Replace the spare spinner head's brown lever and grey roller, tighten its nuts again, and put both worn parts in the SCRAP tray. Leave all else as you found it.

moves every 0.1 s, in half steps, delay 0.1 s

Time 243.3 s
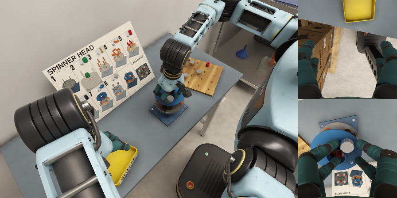C555 R511641353498600508407500464029t518478631i519523631m481523631r481478631e561585408 L467604278500600500558500582111t519566631i519434631m481434631r481566631e510567218

R516500501500666500500e497494494
R516498497500666500500e497494494
R515498495500668500500e500494498
R519500495500668500500e502496502
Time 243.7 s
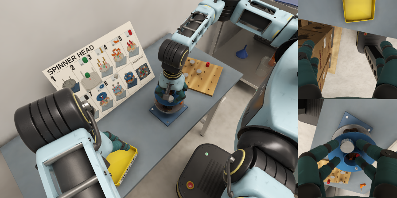C555 R514641353504600507413500550029t518478631i519523631m481523631r481478631e560584408 L467604278500600500558500582111t519566631i519434631m481434631r481566631e510567218

R521504492500668500500e505496505
R520504488500666500500e508496509
R518504485500658500500e505494505
R512500488500618500500
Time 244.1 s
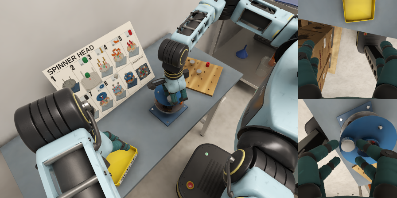C555 R516642351508600501484500599029t518478631i519523631m481523631r481478631e561583409 L467604278500600500558500582111t519566631i519434631m481434631r481566631e510567218

R507500493
hold
hold
hold
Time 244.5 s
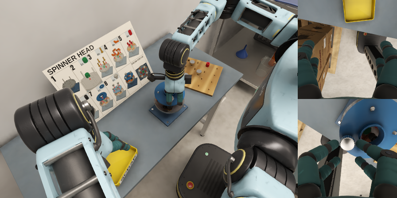C555 R517642350508600499514500599029t518478631i519523631m481523631r481478631e562583409 L467604278500600500558500582111t519566631i519434631m481434631r481566631e510567218

hold
Rt500505500i500496500m500496500r500504500
R504500501500498500500
R504500501500496500500i500496500
R504500501500488500500t500499500i500496500m500496500r500504500
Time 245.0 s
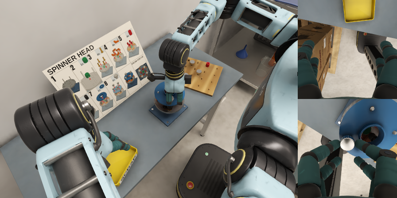C555 R517642350508600499513500599022t518481631i519520631m481520631r481481631e562583409 L467604278500600500558500582111t519566631i519434631m481434631r481566631e510567218

R503500508500448500500t500499500i500501500m500496500
R501498516500402500500t500508497i500489496m500489496r500510496
R497498521500362500500t500527487i500463479m500465480r500534480e498506498
R494498521500342500500t500539473i500449455m500453456r500547456e498506498
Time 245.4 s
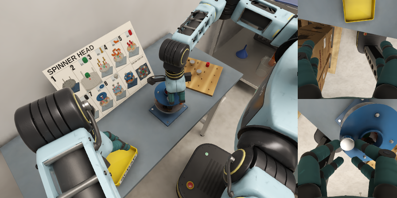C555 R517642352508600502474500597019t519483630i519517630m481508627r481492627e562584409 L467604278500600500558500582111t519566631i519434631m481434631r481566631e510567218

R489498520500336500500t500541469i500448446m500458454r500543454e498506498
R485498517500334500500i500448447m500461458r500539458e498506498
R480498514500334500500i500448446m500461458r500539458e500506502
R479498508500334500500t500540470m500461457r500539457e498506498
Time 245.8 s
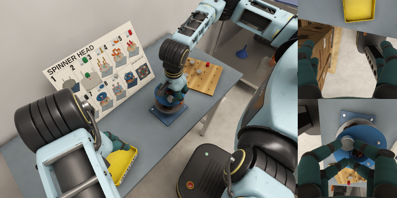C555 R514642354504600508409500541016t519484629i519517630m481504625r481496625e561585409 L467604278500600500558500582111t519566631i519434631m481434631r481566631e510567218

R478498502500334500500i500448445e498506498
R477498496500332500500e498506498
R478498492500332500500
R482498487500332500500
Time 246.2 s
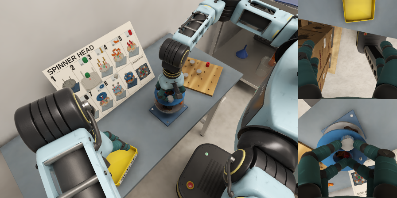C555 R510642354497600508411500455016t519484629i519517630m481504625r481496625e561586409 L467604278500600500558500582111t519566631i519434631m481434631r481566631e510567218

R485498482500334500500
R490498479500334500500e498508498
R494498477500334500500
R500498476500334500500
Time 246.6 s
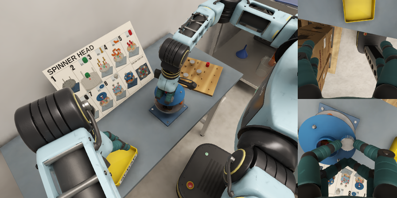C555 R508642351492600502479500402016t519484629i519517630m481504625r481496625e561588409 L467604278500600500558500582111t519566631i519434631m481434631r481566631e510567218

R506498475500334500500
R510498476500334500500e500514502
R517498479500332500500e498510498
R521498482500332500500e498512498
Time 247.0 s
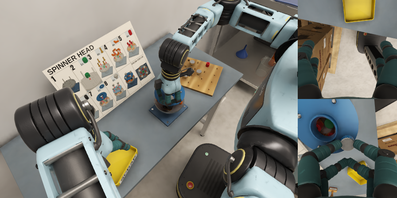C555 R509642348494600495563500422016t519484629i519517630m481504625r481496625e561590409 L467604278500600500558500582111t519566631i519434631m481434631r481566631e510567218

R524498488500332500500e498512498
R527496491498334500500e498512498
R528498497498334502500e500508500
R527498503498342502500
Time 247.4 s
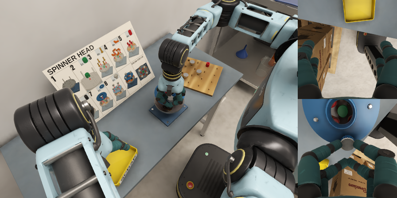C555 R512642346500600492599499489016t519484629i519517630m481504625r481496625e561591409 L467604278500600500558500582111t519566631i519434631m481434631r481566631e510567218

R521498504500382502500
hold
R508498501500470500500
hold
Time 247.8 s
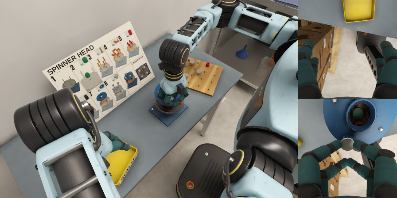C555 R514642346504600493587500549016t519484629i519517630m481504625r481496625e561592409 L467604278500600500558500582111t519566631i519434631m481434631r481566631e510567218

R504498499
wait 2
R504498499500502502500t500532480i500454462m500466470r500534470
R502498500500512502500t500512495i500480491m500486492r500514492
R496496503500552500500t500499500i500501500m500501500r500499500
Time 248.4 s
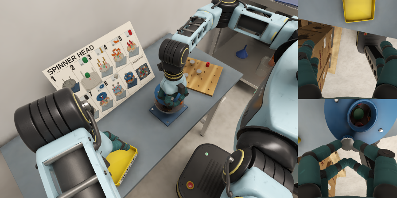C555 R515642346504600493587500550017t519484629i519517630m481505626r481496625e561592409 L467604278500600500558500582111t519566631i519434631m481434631r481566631e510567218

R489494506500600500500t500497500i500503500m500503500r500497500
R485494509500640500500t500498500i500503500m500503500r500497500e508488509
R484494511500658500500e508486509
R488496510500664500500e505484505
